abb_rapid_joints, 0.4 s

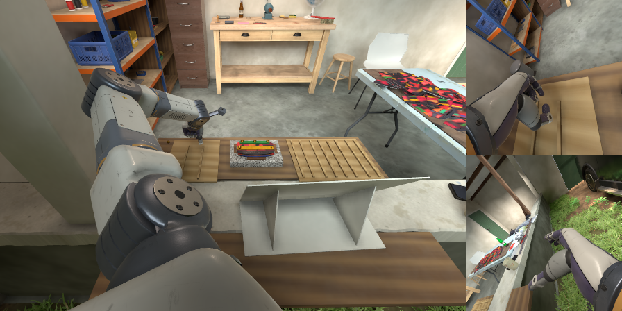R joints -8 33 24 139 -141 57 -92, 495 -313 283, 69 66 -30, 69 -72 -1, 96, tips 15 -12 123, 21 106 124, 4 106 125, -13 107 122, -28 104 102. L joints 51 97 -88 73 63 -47 88, 295 812 45, -1 -3 -100, -1 -100 3, 10, tips 17 -29 107, 17 -65 108, 6 -43 74, -10 -40 66, -22 -39 60. Torso joints 638. Base. Head 62 41. Camera 89 75 619, 35 67 -66, 89 -46 0
T_ROB_R: MoveAbsJ [-8.5,33.0,24.1,138.8,-141.3,57.5,-92.5], vmax, fine, tool0;
T_ROB_R: g_MoveTo 96.0;
T_ROB_R: Set_thumb [14.9,-12.0,123.1];
T_ROB_R: Set_index [21.1,105.6,124.2];
T_ROB_R: Set_middle [3.9,106.3,125.3];
T_ROB_R: Set_ring [-12.5,106.7,121.6];
T_ROB_R: Set_little [-28.2,104.4,102.2];
T_ROB_L: MoveAbsJ [51.2,97.1,-88.3,73.2,63.2,-47.0,88.4], vmax, fine, tool0;
T_ROB_L: g_MoveTo 10.2;
T_ROB_L: Set_thumb [17.5,-29.0,106.6];
T_ROB_L: Set_index [17.5,-65.1,107.7];
T_ROB_L: Set_middle [6.4,-43.3,73.8];
T_ROB_L: Set_ring [-10.0,-40.0,65.8];
T_ROB_L: Set_little [-21.6,-38.7,59.8];
Set_torso [637.7];
Set_base [0.0,0.0,0.0];
Set_head [62.5,41.4];

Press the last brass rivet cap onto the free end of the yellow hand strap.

T_ROB_R: MoveAbsJ [-8.4,32.9,24.0,138.8,-141.4,57.5,-92.5], vmax, fine, tool0;
T_ROB_L: MoveAbsJ [46.3,95.6,-96.7,56.6,82.2,-30.9,72.2], vmax, fine, tool0;
T_ROB_L: g_MoveTo 10.6;
T_ROB_L: Set_index [17.4,-64.8,107.6];
T_ROB_L: Set_middle [6.4,-43.4,74.0];
T_ROB_L: Set_ring [-10.0,-39.9,65.8];
T_ROB_L: Set_little [-21.3,-38.7,59.8];
Set_base [0.2,-0.1,0.0];
